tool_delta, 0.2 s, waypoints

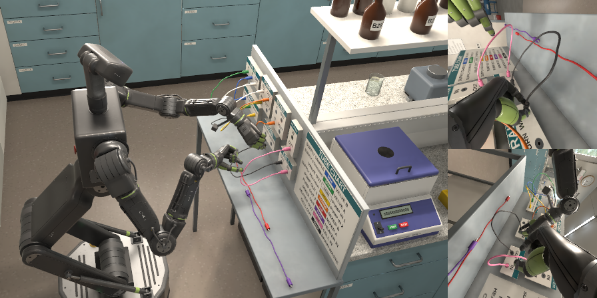R 146 1222 1314, 89 45 5, -5 0 100, 12, tips 15 28 124, 15 66 126, 7 44 74, -10 40 66, -21 39 59. L 248 1257 1485, 73 63 26, -25 -11 96, 2, tips 15 -34 124, 17 -57 126, 7 -45 63, -10 -43 56, -22 -42 51. Base. Camera 1373, 5 66 75, 100 -7 0

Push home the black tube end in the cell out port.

R508463486523508513499t500500500i500501499m500499500r500500500l501500499 L495503506500500500498t502486495i502514494m500501500r500501500l501501500 B500500500
